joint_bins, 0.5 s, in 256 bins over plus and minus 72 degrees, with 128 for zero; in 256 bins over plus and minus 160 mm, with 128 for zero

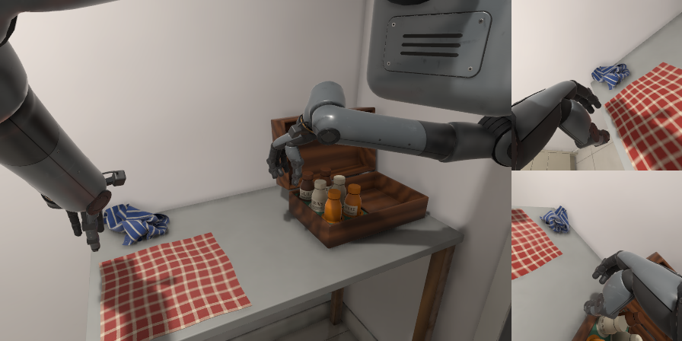R joints 0 12 -51 110 -20 -76 50, 439 -2 203, 0 0 -100, 100 8 0, 46, tips 17 15 124, 26 78 125, 6 78 125, -15 79 121. L joints 21 84 -67 96 33 -11 54, 509 437 168, 0 -1 -100, -99 16 0, 46, tips 17 -15 124, 26 -78 125, 6 -78 125, -15 -78 121. Torso joints 882. Camera -134 461 537, 77 -50 -40, -56 -83 -3

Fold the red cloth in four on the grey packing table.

128 128 128 127 128 129 128 122 128 128 128 128 128 128 128 128 128 128 128 128 127 127 130 128 129 128 126 124 128 128 128 128 128 128 128 128 128 128 128 128 91
